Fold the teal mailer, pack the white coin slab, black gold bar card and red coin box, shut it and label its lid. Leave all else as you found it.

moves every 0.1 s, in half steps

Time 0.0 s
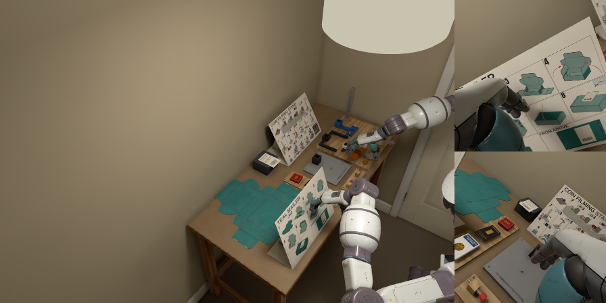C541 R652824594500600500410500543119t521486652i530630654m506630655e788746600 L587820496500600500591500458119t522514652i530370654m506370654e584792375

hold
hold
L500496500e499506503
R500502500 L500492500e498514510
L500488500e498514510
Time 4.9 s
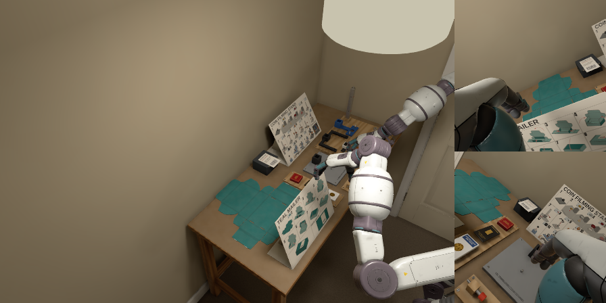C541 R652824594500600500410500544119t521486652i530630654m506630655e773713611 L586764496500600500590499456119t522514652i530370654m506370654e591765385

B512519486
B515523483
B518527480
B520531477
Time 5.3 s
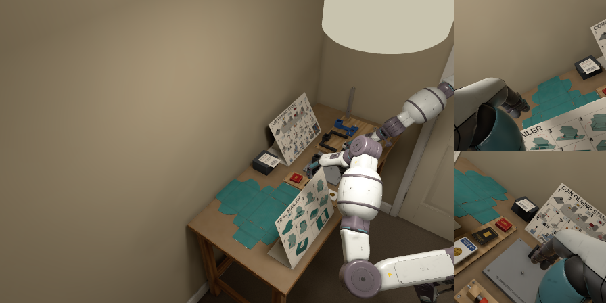C541 R650824592500600500412500548119t521486652i530630654m506630655e771713604 L578764498500600500588499452119t522514652i530370654m506370654e580765387

B522534475
B524536473
B526537472
B527539470
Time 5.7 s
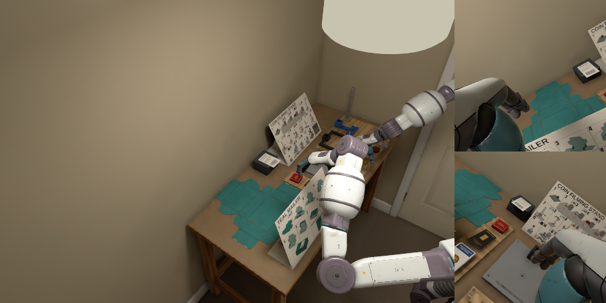C541 R646824590500600500416500555119t521486652i530630654m506630655e768713593 L567764501500600500584499446119t522514652i530370654m506370654e561765390

B527540470
B527540470
B526540470
B526539471
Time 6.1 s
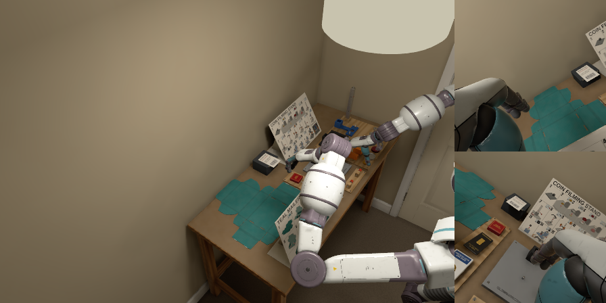C541 R641824588500600500421500562119t521486652i530630654m506630655e764713581 L556765506501600500579499439119t522514652i530370654m506370654e541765396

B524537472
B523534474
B521532476
B519529479
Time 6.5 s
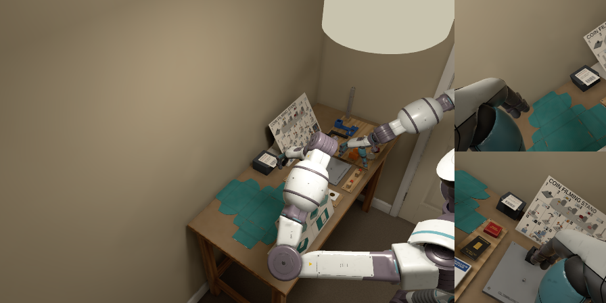C541 R638824587500600500426500567119t521486652i530630654m506630655e759713571 L546765511501600500574499433119t522514652i530370654m506370654e523765403

B516525481
B514521484
B511516488
B508511492
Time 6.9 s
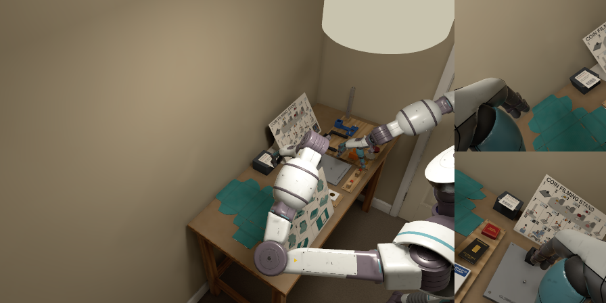C541 R635824586500600500429500570119t521486652i530630654m506630655e756713564 L541765514501600500572499430119t522514652i530370654m506370654e512765408

B504506495
hold
hold
hold
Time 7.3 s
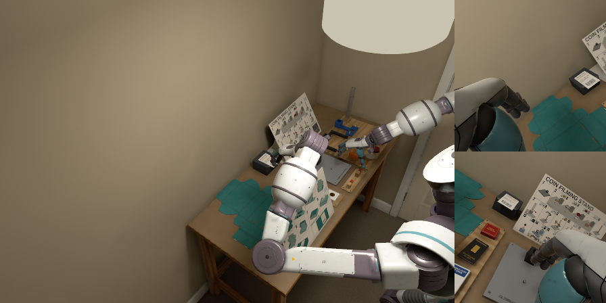C541 R635824586500600500429500571119t521486652i530630654m506630655e755713563 L541764515501600500571499430119t522514652i530370654m506370654e510765409

hold
hold
hold
hold
